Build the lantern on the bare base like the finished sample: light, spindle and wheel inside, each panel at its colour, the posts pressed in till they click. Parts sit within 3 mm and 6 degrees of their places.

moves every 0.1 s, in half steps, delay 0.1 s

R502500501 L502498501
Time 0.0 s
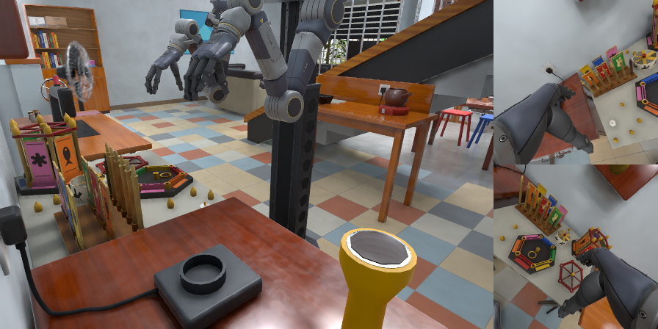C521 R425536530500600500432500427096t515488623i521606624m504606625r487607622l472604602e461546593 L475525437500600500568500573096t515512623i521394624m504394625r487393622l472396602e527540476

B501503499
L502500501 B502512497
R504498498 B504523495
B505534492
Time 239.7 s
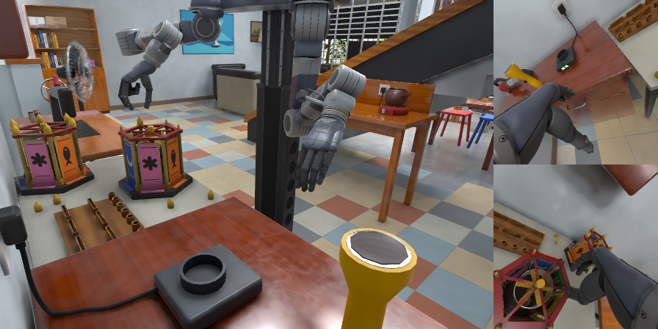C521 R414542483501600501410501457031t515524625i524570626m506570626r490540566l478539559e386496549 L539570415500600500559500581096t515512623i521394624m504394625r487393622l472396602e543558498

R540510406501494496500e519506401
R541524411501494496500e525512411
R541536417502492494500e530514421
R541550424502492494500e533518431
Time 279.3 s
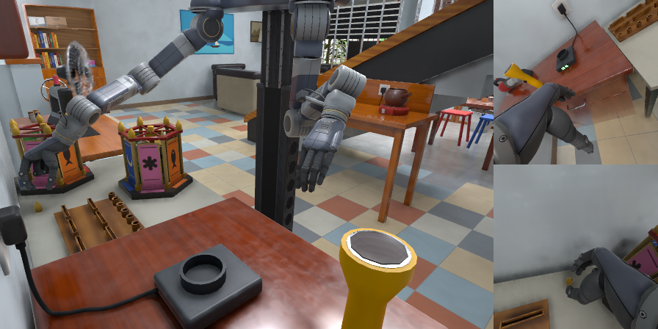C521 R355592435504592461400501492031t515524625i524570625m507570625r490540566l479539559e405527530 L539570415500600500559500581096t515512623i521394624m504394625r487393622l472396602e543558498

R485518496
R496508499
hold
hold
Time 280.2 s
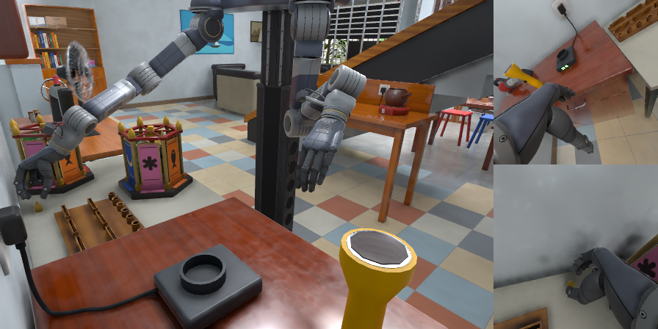C521 R353598434503592460400500494029t515525625i524569625m507569626r490540566l479539559e407527526 L539570415500600500559500581096t515512623i521394624m504394625r487393622l472396602e543558498

R504534501i500495500m500494500
R503528503t500506500i500495500m500494500
R500516503t500505500i500495500m500494500
R502506501t500506500i500495500m500494500
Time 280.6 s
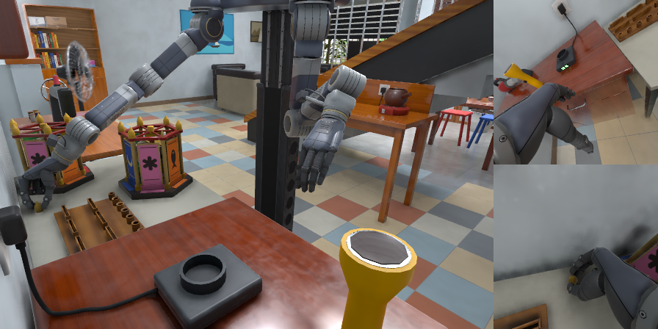C521 R354604434503592460400500494015t515532625i524563625m507562626r490540566l479539559e410528523 L539571415500600500559500581096t515512623i521394624m504394625r487393622l472396602e543558498

Rt500500499m499500499
Rt501507497i500498499m499497498
Rt501509497i499498499r500500497l500500498
hold
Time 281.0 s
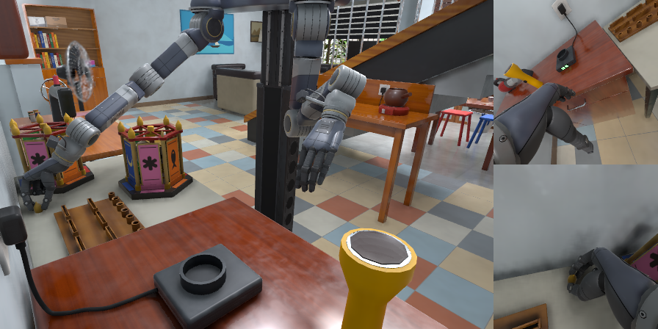C521 R354604434503592460400500494014t515532624i524562626m506560625r490540566l479539559e410528522 L539571415500600500559500581096t515512623i521394624m504394625r487393622l472396602e543558498

Ri499497499r500500497l501500497
R502498504t500507499i499496499r500500497
R505488504l500500498
R510474503500498500500
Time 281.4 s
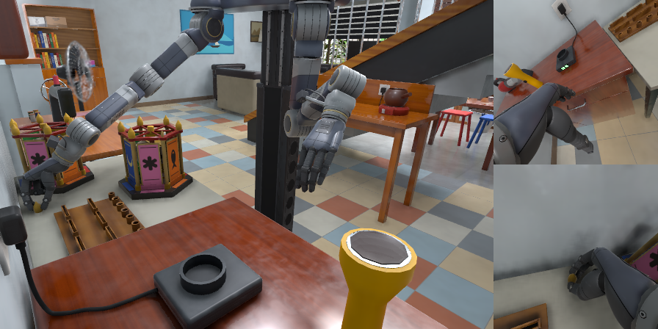C521 R354603434503592460400500494013t515533625i524562626m506561625r490540562l479539556e410528524 L539571415500600500559500581096t515512623i521394624m504394625r487393622l472396602e543558498

R523452504502494501500r500501498l500501498e477498536
R537436505503490500500
R549428507506480500500
R556426505510472501500
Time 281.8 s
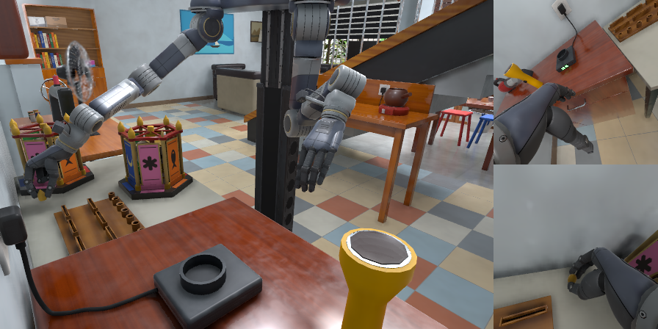C521 R361591435506592462401500485013t515533625i524562626m506561625r490541560l479540554e405529534 L539570415500600500559500581096t515512623i521394624m504394625r487393622l472396602e543558498

R560428504512466502500e477484527
R563430503513464503500e476478522
R566432503512464505500e479478516
R570436504510466503500e481478513
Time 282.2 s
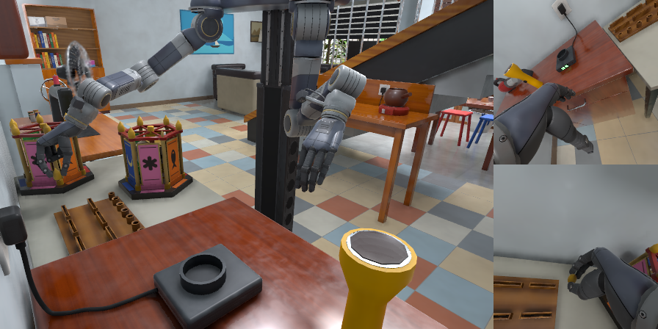C521 R375576436511596473408500460013t515533625i524562626m506561625r490541560l479540554e400525540 L539571415500600500559500581096t515512623i521394624m504394625r487393622l472396602e543558498

R572438508510466503500e482476509
R573442510510464506500
R575446514510464506500
R578452516510466506500
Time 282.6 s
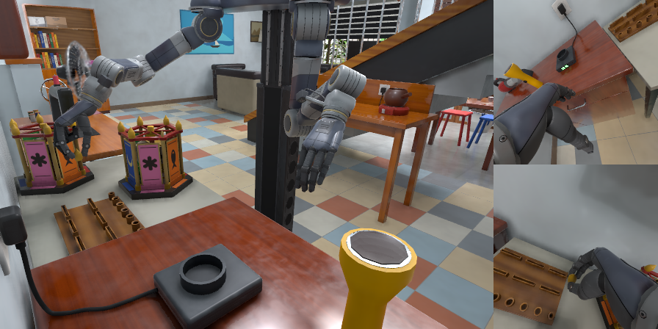C521 R391563438513598484422500437013t515533625i524562626m506561625r490541560l479540554e396520542 L539571415500600500559500581096t515512623i521394624m504394625r487393622l472396602e543558498

R580456520508466506500e487478502
R582460524508466506500e486476504
R581464532508466509500e489480504
R581470534508466509500e490486505
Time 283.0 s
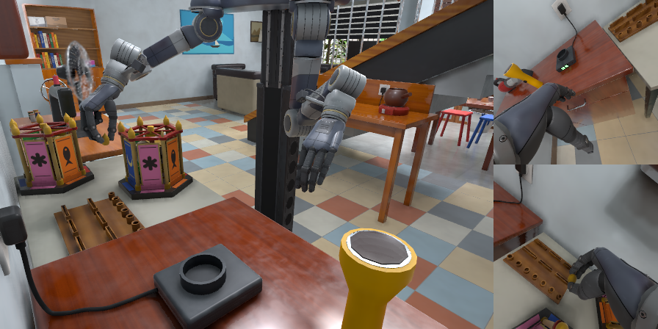C521 R409554444509599493441500419013t515533625i524562626m506561625r490541560l479540554e394516543 L539571415500600500559500581096t515512623i521394624m504394625r487393622l472396602e543558498

R581476540506466508500e493486502
R579482546506466508500e492488506
R572486548505470510500e494490508
R564492549504476508500
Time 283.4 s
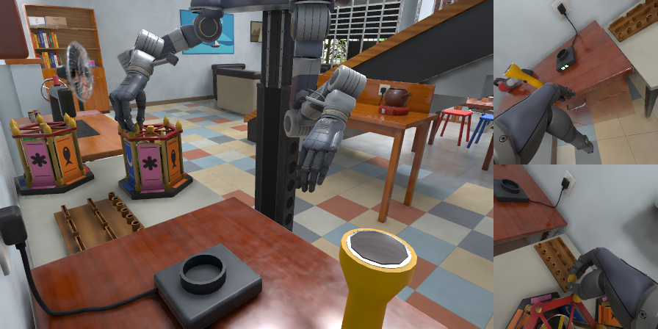C521 R426550454503600499463500407013t515533625i524562626m506561625r490541560l479540554e392513544 L539570415500600500559500581096t515512623i521394624m504394625r487393622l472396602e543558498

R555498547502482504500
R548502543502488501500
R531502531
R517504520
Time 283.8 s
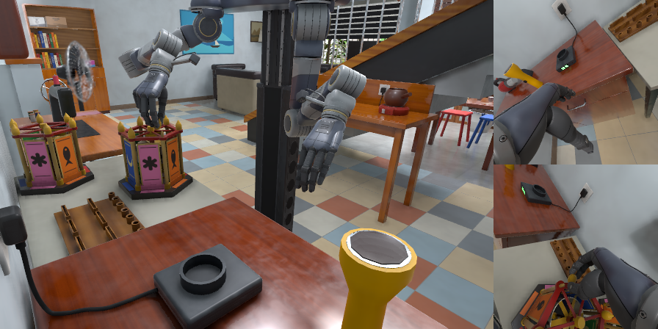C521 R436550462500600500472500404013t515533625i524562626m506561625r490541560l479540554e393515547 L539570415500600500559500581096t515512623i521394624m504394625r487393622l472396602e543558498

R509504511
R505500504
hold
hold
hold
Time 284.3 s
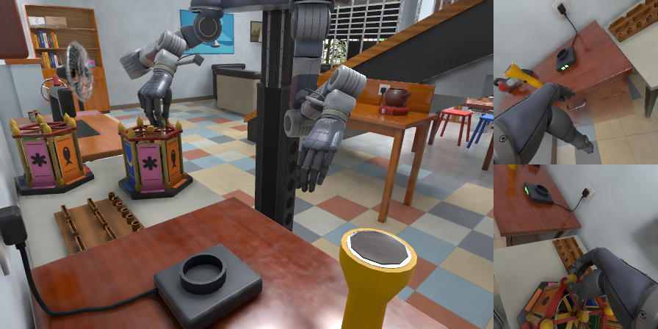C521 R437551464500600500472500404013t515533625i524562626m506561625r490541560l479540554e393516547 L539571415500600500559500581096t515512623i521394624m504394625r487393622l472396602e543558498

R500504500
R499510502e499496502
R500512503e497496503
R500508503t499506498m500498500r500501499e503504503
R502510501e503506503
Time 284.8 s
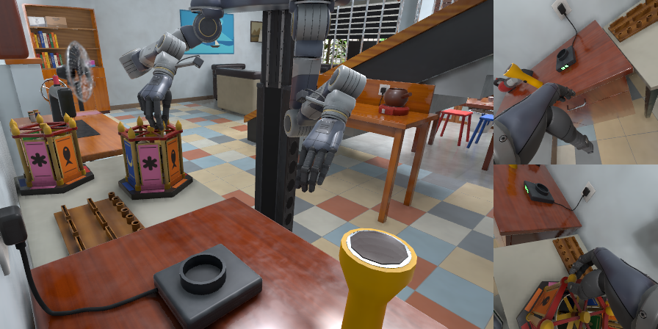C521 R437553464500600500472500404013t515534625i524562626m506561625r490541560l479540554e393516548 L539571415500600500559500581096t515512623i521394624m504394625r487393622l472396602e543558498

R502516501e503506503
R502518501e503508505
R500514503e503508505
R502508501t502506499i500496499m500497499e503506503
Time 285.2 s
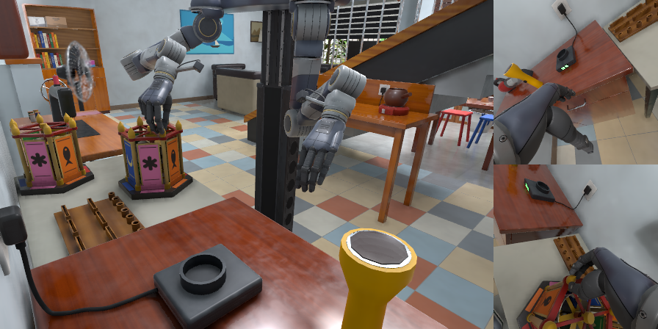C521 R437556464500600500472500404011t513535624i523561625m506560626r490542559l479540554e393517549 L539570415500600500559500581096t515512623i521394624m504394625r487393622l472396602e543558498

R502506501
hold
hold
hold
Rt502503499i499498499m500499499
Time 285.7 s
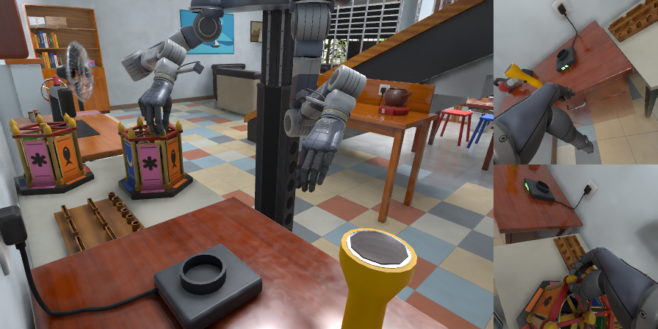C521 R437556464500600500472500404011t513534625i524561625m506560626r490542559l479540554e394518549 L539571415500600500559500581096t515512623i521394624m504394625r487393622l472396602e543558498

R502506501t500501500i499500500m500500501
Rt500499500i500502500m500502500
Rt500498500i500503500m500503500
R502502501t500497500i501504500m500504500
Rt501492500i500507500m500507500r500500502l500500501
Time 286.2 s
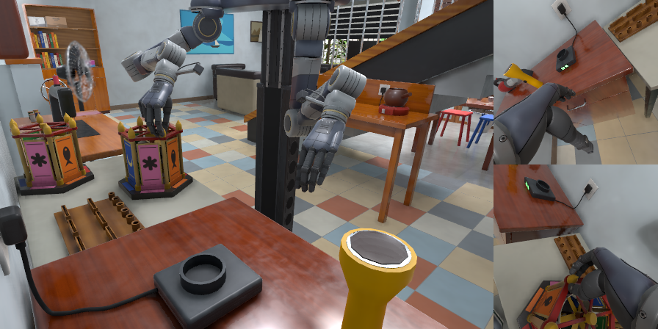C521 R437557463500600500472500404017t512531625i524563625m506562626r490542559l479540554e394518549 L539571415500600500559500581096t515512623i521394624m504394625r487393622l472396602e543558498

Rt502493499i500504500r500500503l500500503
Rt502496499r499500503
Rr499500503l500500503
R500496503
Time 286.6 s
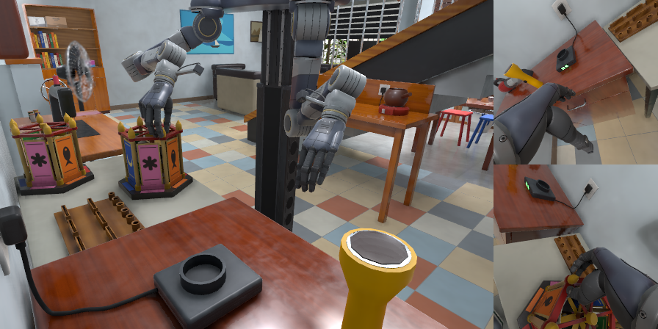C521 R437557463500600500472500404029t514525624i524568625m506569626r490542562l478540557e394518549 L539570415500600500559500581096t515512623i521394624m504394625r487393622l472396602e543558498

R500486503r500500502
R502474501r500500502l500500501
R503462500
R503456500500502500500t501495500i500505500m500504499r500499501l500499501
